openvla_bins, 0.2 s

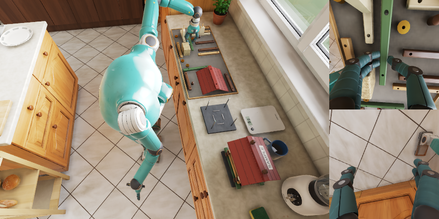R -183 595 1334, 1 50 87, 8 -86 50, 126, tips 0 -75 146, 12 74 147, -12 74 147. L 203 -529 1374, -5 50 86, 99 -10 11, 12, tips 0 14 145, 12 -15 146, -12 -15 146. Base. Camera 1866, 0 -50 -86

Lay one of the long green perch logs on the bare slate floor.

128 128 128 128 128 128 255 128 128 128 128 128 128 128 128 128 132 117 98 128 128 128 1 128 128 128 128 128 128 128 128 128 128 128 128
